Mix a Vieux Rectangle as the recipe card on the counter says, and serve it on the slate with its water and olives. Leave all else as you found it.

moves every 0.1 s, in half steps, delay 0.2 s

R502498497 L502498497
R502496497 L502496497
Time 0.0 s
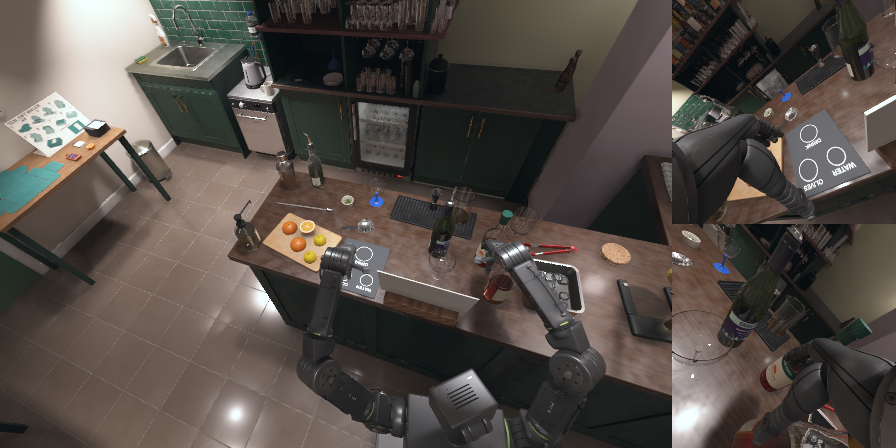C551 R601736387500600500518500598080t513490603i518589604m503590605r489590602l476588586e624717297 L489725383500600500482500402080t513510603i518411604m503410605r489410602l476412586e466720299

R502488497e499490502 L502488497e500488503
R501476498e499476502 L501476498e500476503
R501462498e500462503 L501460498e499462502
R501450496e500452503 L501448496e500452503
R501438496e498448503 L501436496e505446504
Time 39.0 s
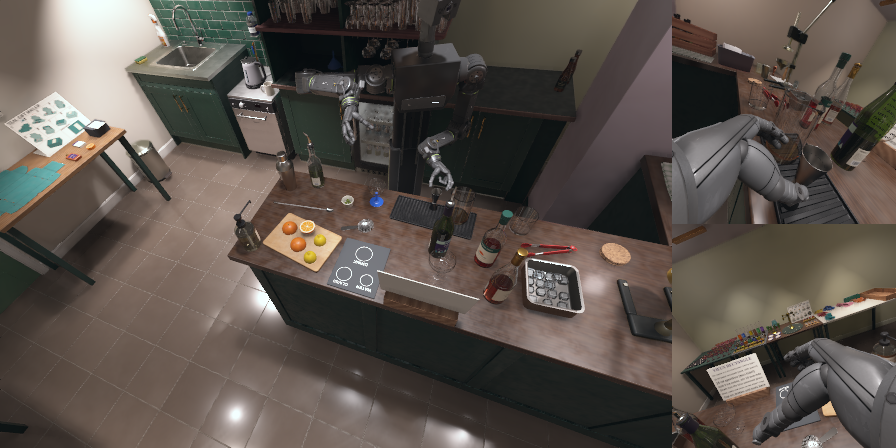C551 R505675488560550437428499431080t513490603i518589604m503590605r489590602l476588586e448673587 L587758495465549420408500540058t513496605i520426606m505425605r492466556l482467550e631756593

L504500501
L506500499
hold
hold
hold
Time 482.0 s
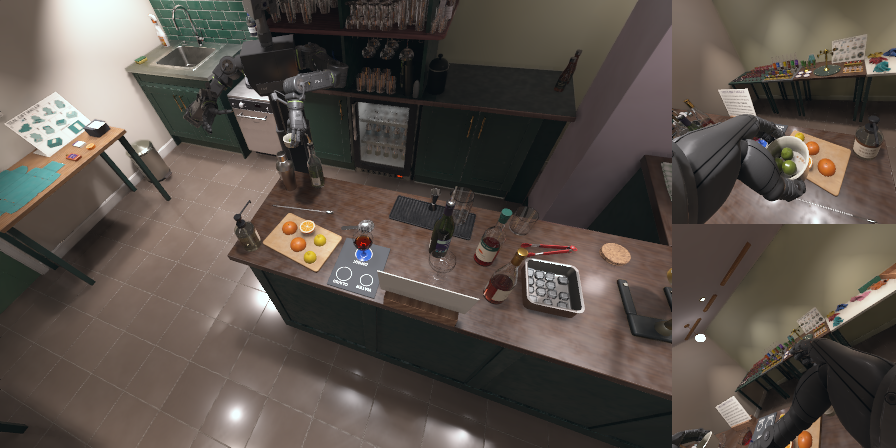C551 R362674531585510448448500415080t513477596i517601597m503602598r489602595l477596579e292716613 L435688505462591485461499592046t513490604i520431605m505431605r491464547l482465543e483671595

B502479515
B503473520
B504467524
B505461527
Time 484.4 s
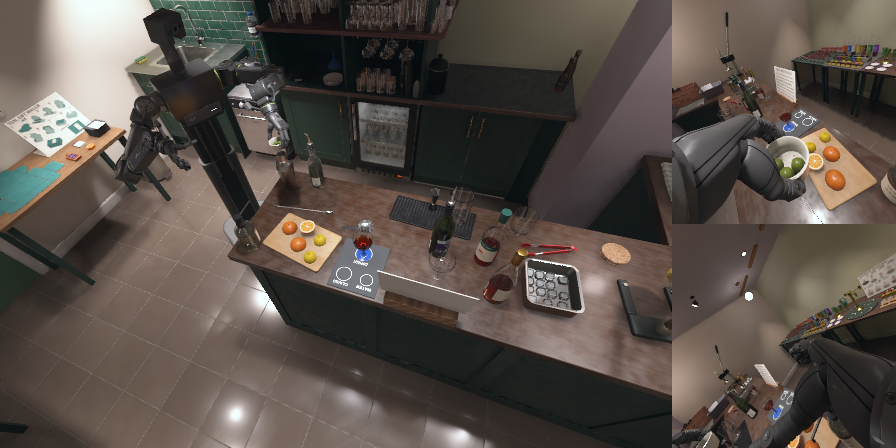C551 R346674481599510507507500400080t513477596i517601597m503602598r489602595l477596579e241716506 L420688502478591466415499553046t513490604i520431605m505431605r491464547l482465543e407671603

B503480514
B502487509
B501494505
B500497503
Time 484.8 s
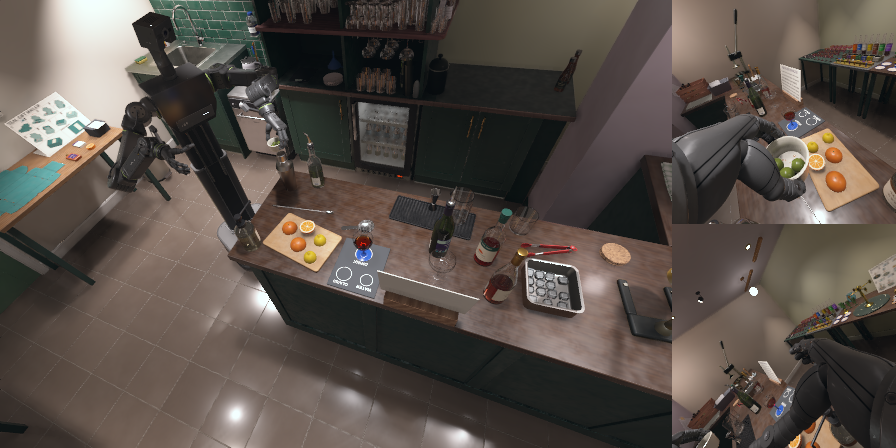C551 R346674476599510512512500401080t513477596i517601597m503602598r489602595l477596579e240716497 L419688501480591465412499548046t513490604i520431605m505431605r491464547l482465543e401671601

B500495503
B501491505
B501486509
B501481512
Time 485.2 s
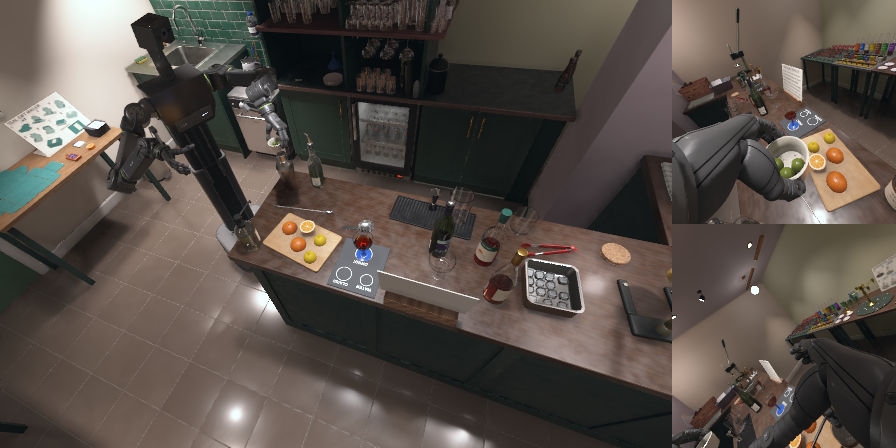C551 R347674476599510513513500401080t513477596i517601597m503602598r489602595l477596579e240716495 L420688502480591464412499547046t513490604i520431605m505431605r491464547l482465543e400671601

B502476515
B503471517
B503467520
B503464522
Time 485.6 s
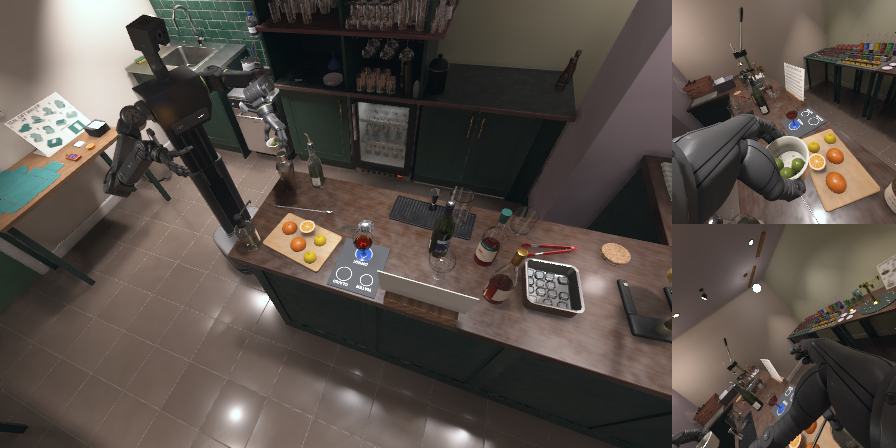C551 R346674472598510516516500401080t513477596i517601597m503602598r489602595l477596579e238716486 L418688500482591464410499544046t513490604i520431605m505431605r491464547l482465543e394671598

B504460525
B504456527
B505453530
B505450531
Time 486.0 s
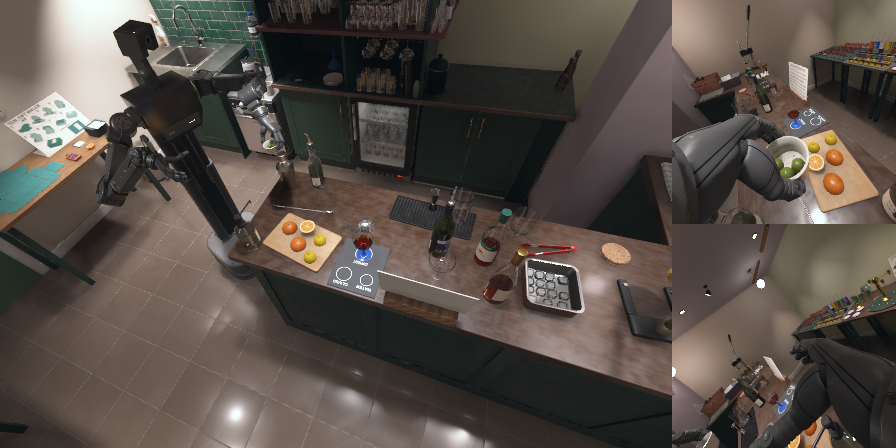C551 R345674464597510523523500403080t513477596i517601597m503602598r489602595l477596579e237716470 L415688498484591462407499538046t513490604i520431605m505431605r491464547l482465543e383671594

B506447533
B506444535
B506441537
B506439538
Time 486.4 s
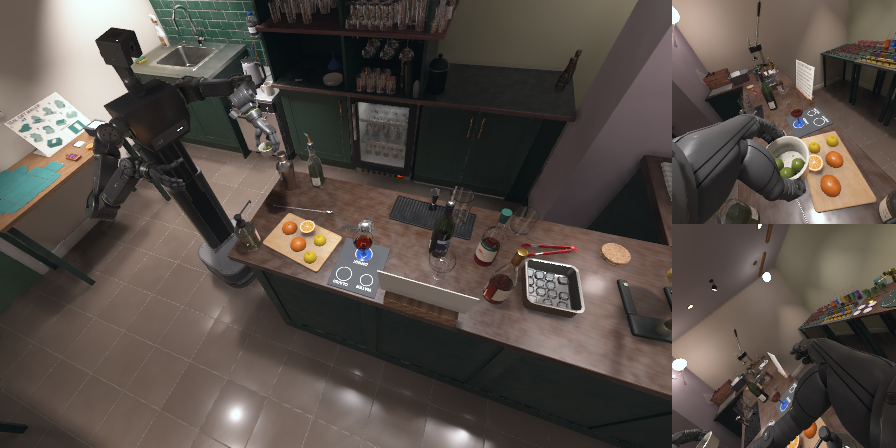C551 R345674454594510532532500405080t513477596i517601597m503602598r489602595l477596579e236716449 L411688494488591461404499529046t513490604i520431605m505431605r491464547l482465543e370671586

B507437539
B507436540
B507434541
B507433541
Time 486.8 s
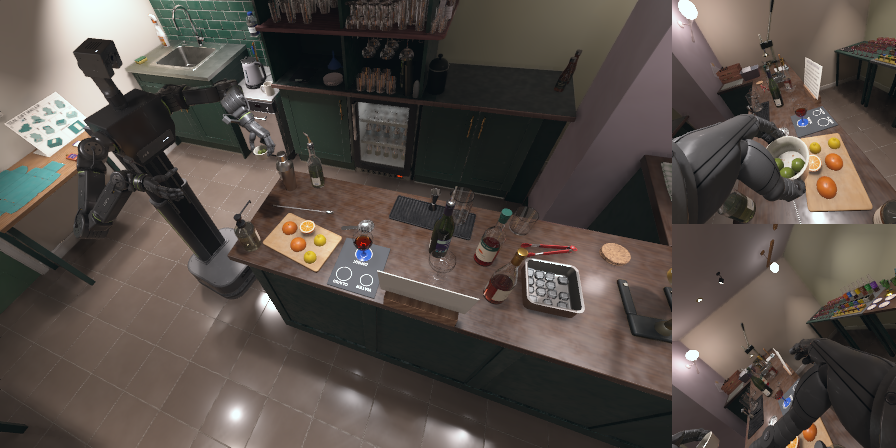C551 R345674442590510543543500410080t513477596i517601597m503602598r489602595l477596579e238716424 L406688489492591460402499518046t513490604i520431605m505431605r491464547l482465543e355671576

B508433541
B508433542
B507433542
B507433542
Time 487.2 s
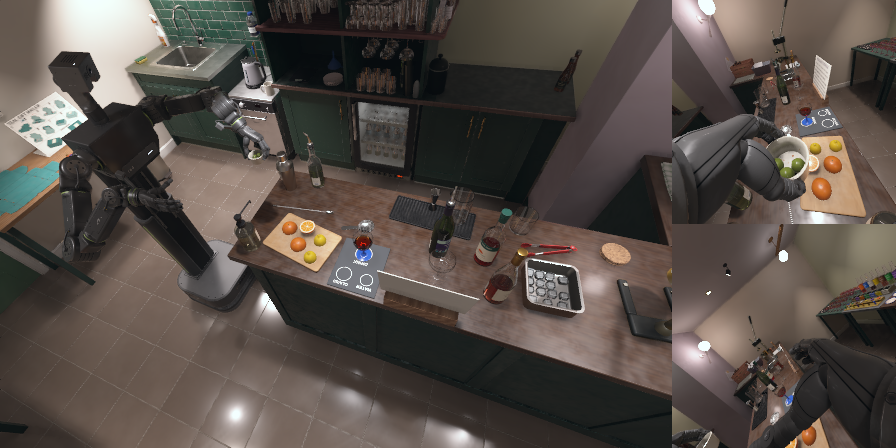C551 R347674428584510553554500416080t513477596i517601597m503602598r489602595l477596579e244716398 L402688482497591459400499505046t513490604i520431605m505431605r491464547l482465543e341671563

B507434541
B507435541
B507436540
B507437539
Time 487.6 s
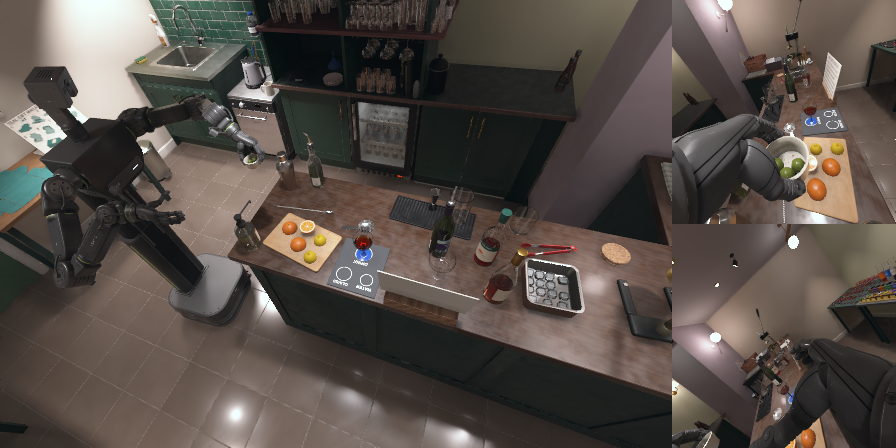C551 R351674416577510564564500423080t513477596i517601597m503602598r489602595l477596579e252716373 L399688476502591459400499493046t513490604i520431605m505431605r491464547l482465543e328671548

B507439537
B506442536
B506445534
B505447533
